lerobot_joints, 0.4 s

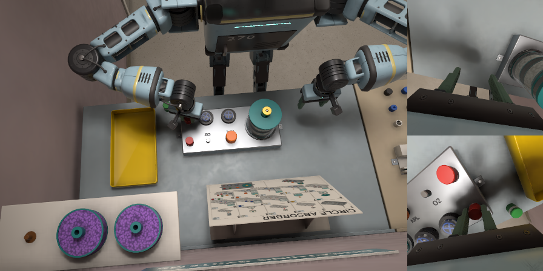R joints 99 66 -93 139 76 -85 93, 321 -259 67, 0 0 -100, -33 -94 0, 28. L joints 123 48 -105 137 -88 80 -90, 328 181 132, 0 0 -100, 4 -100 0, 65. Torso joints 457. Base. Camera 736 -205 1133, -31 0 -95, 7 100 -2
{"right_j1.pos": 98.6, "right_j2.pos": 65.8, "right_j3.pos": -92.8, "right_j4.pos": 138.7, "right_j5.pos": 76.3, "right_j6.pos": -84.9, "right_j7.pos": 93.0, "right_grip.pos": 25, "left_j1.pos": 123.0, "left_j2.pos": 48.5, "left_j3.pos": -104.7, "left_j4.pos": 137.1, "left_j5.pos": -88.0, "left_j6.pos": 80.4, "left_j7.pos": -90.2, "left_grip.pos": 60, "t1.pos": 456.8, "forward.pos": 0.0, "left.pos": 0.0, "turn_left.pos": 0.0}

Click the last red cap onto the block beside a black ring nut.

{"right_j1.pos": 98.6, "right_j2.pos": 65.8, "right_j3.pos": -92.8, "right_j4.pos": 138.7, "right_j5.pos": 76.4, "right_j6.pos": -84.9, "right_j7.pos": 93.0, "right_grip.pos": 39, "left_j1.pos": 122.9, "left_j2.pos": 48.5, "left_j3.pos": -104.7, "left_j4.pos": 137.1, "left_j5.pos": -88.0, "left_j6.pos": 80.4, "left_j7.pos": -90.2, "left_grip.pos": 60, "t1.pos": 456.7, "forward.pos": -0.2, "left.pos": 0.0, "turn_left.pos": 0.0}
